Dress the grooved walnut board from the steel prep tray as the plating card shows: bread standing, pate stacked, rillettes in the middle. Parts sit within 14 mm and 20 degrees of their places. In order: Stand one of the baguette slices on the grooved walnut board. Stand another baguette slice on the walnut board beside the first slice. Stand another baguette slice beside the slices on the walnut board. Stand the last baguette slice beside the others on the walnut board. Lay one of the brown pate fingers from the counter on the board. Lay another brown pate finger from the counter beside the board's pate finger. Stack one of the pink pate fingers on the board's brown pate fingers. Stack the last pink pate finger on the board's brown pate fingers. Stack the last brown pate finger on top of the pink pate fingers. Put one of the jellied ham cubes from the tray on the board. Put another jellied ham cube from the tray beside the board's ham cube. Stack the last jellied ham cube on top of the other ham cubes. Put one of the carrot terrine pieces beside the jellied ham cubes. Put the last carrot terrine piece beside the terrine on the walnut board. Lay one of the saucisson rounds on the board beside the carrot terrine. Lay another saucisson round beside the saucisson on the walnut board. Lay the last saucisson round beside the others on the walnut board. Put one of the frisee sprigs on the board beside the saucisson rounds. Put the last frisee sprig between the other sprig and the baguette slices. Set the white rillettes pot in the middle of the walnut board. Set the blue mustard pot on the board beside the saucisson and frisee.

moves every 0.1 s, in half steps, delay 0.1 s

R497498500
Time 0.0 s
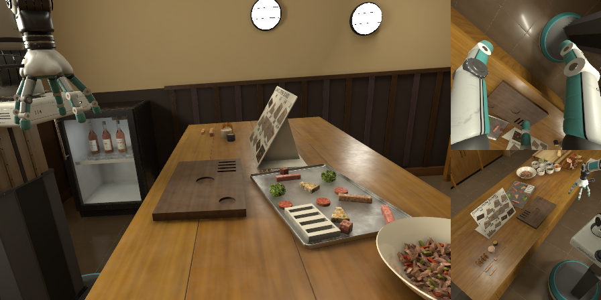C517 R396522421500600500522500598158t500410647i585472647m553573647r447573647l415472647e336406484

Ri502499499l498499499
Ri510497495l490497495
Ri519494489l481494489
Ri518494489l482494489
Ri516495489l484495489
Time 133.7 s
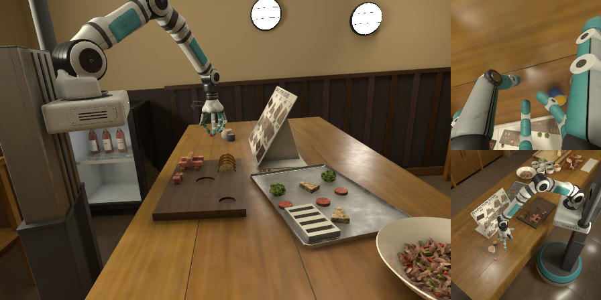C517 R479577595500600500594500534039t500472646i611464630m516522646r484522647l387463629e436444531

B509558500
B508554500
B508548499
B507542499
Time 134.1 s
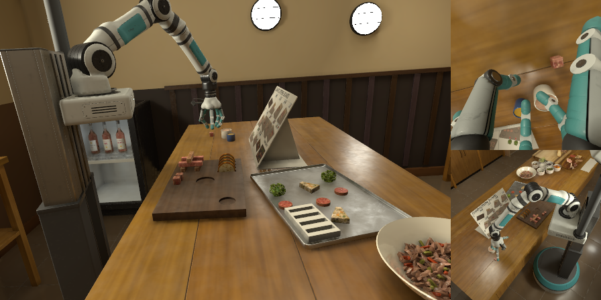C517 R476577620500600500594500534039t500472646i611464630m516522646r484522647l387463629e433444556

B506536500
B504529500
B503521500
B502513500
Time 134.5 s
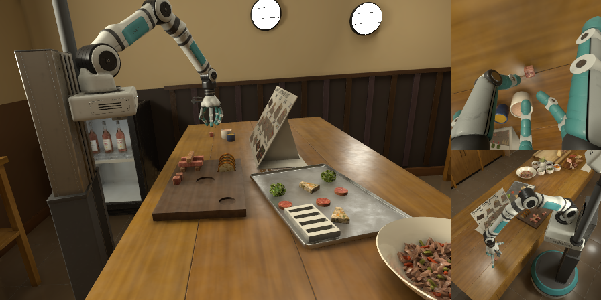C517 R475577635500600500594500534039t500472646i611464630m516522646r484522647l387463629e431444573

hold
hold
hold
hold
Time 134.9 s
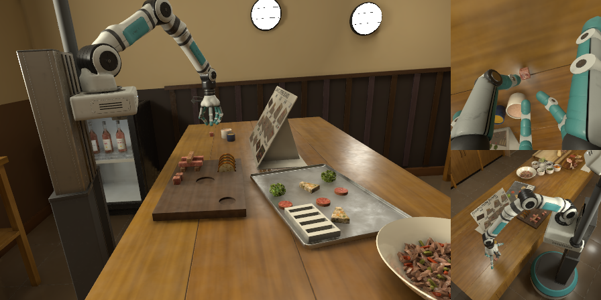C517 R475577636500600500594500534039t500472646i611464630m516522646r484522647l387463629e431444576

hold
hold
hold
hold
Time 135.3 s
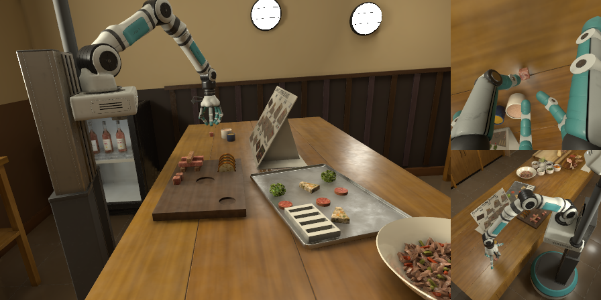C517 R474577637500600500594500534039t500472646i611464630m516522646r484522647l387463629e431444576

R494514498
R490534500
R490548500
R491552499
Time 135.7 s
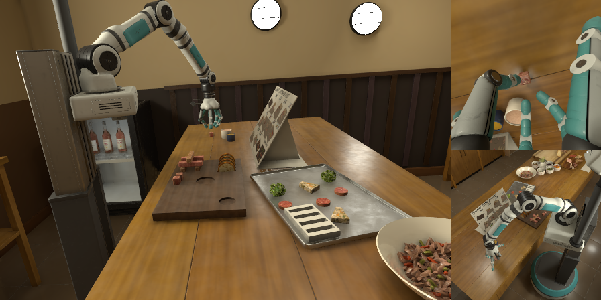C517 R473583637500600500594500534039t500472646i612464630m516522646r484522647l387463629e431447578

R494544498
R497532498t500502500i501499499m500499500r501499500
R498518496t500505500m498496500r503496500
Rt500508500m495494500r505493500
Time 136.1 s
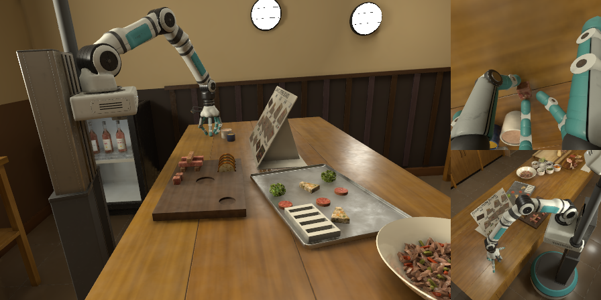C517 R472592637500600500594500534038t500473646i612464630m516522646r484522647l387463629e433453581

Rt500510500i501500499m494492500r507491500
R498498499t500502499m499499499r502498499l501500501
Rt500506497i498501501m497496498r504495497l504501503
Rt500508496i496502504m496494497r504494496l506502505
